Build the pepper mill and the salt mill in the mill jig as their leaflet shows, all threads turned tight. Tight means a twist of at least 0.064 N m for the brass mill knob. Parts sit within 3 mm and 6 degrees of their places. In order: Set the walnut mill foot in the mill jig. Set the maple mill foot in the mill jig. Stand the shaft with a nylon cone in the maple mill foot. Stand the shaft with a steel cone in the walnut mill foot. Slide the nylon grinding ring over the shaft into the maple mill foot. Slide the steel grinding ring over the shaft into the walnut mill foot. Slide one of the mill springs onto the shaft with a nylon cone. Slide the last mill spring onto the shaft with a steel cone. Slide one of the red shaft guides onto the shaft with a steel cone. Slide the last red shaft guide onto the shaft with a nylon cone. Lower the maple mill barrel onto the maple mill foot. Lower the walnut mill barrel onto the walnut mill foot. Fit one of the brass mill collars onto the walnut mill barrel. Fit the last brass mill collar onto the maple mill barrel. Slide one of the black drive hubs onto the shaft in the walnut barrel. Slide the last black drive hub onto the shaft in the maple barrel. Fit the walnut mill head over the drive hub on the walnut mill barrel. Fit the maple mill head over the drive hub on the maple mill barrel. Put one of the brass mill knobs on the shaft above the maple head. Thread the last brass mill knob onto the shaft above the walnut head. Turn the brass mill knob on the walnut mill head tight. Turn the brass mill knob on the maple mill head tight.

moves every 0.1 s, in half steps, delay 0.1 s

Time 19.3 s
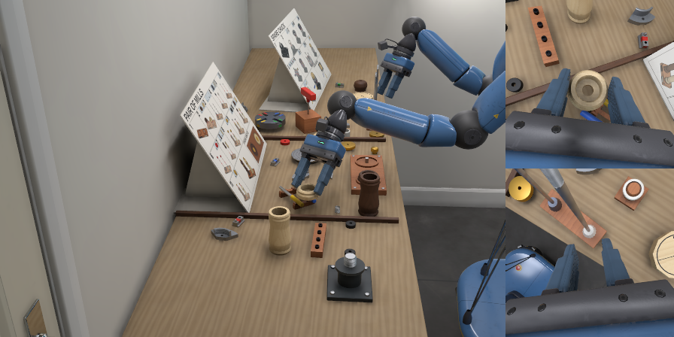C526 R602678739458587473446500584033e686670723 L527680587456570444421500561052e630656611

L578500598500506500500
L579502599500506500500
L579502599499506498500
L578502598501506497500
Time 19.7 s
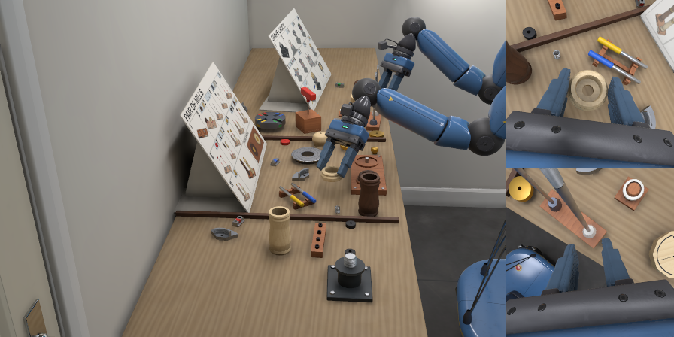C526 R602678739458587473446500584033e686670723 L544679608453570446424499565052e644664617

L578504598502504499500
L577506596500504500500
L574508591500506500500
L560512576
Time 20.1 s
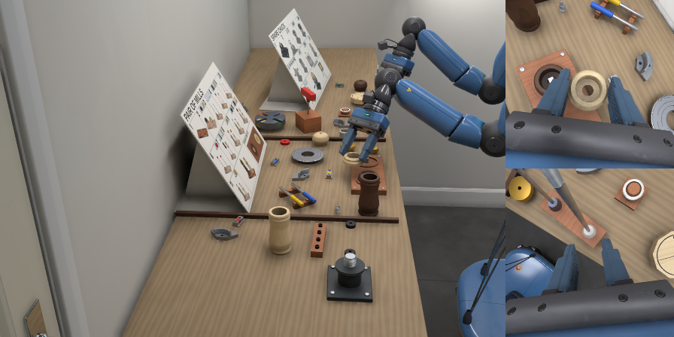C526 R602678739458587473446500584033e686670723 L561680630452570448427500568052e654668623

L544512559500502500500
L526510533
L509504511500502500500
hold
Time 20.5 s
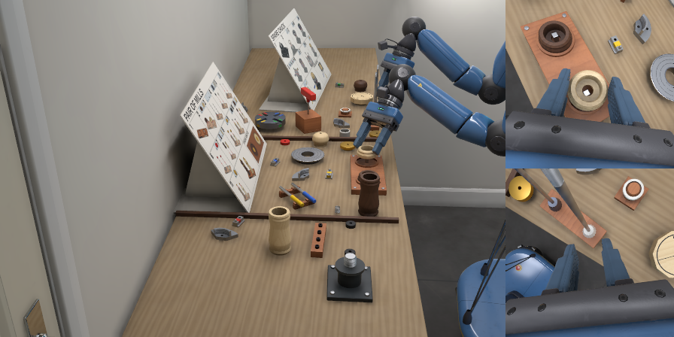C526 R602678739458587473446500584033e686670723 L571682643450570449428500570052e659669626

hold
L498510501506500494500
L498520501511500488500
L499520498510500489500
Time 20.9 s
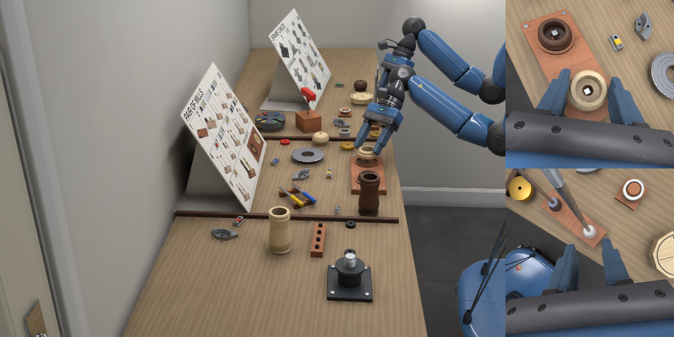C526 R602678739458587473446500584033e686670723 L571683643451572451429500570052e659669625

L500518500507500493500
L499512498
L497506495
L498502497497500502500
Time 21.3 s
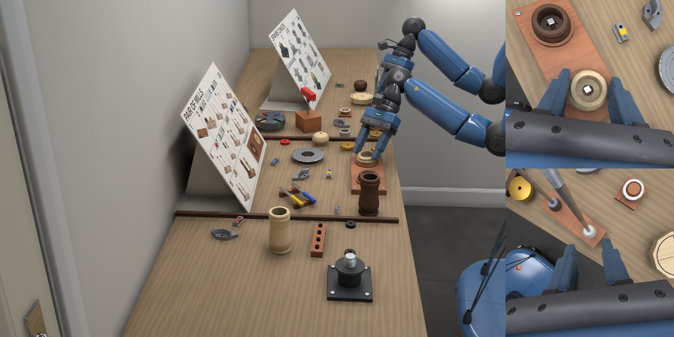C526 R602678739458587473446500584033e686670723 L571687643456577455429500570052e658669625

L499500498493500507500
L500502500490500511500
L500502500490500511500
L501504502494500506500
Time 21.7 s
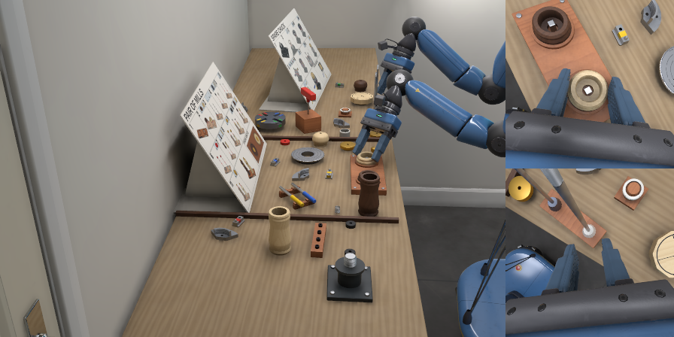C526 R602678739458587473446500584033e686670723 L571688642452573452429500570052e659669624

L501504502
hold
hold
R486506490500498500488 L503502501500500500518
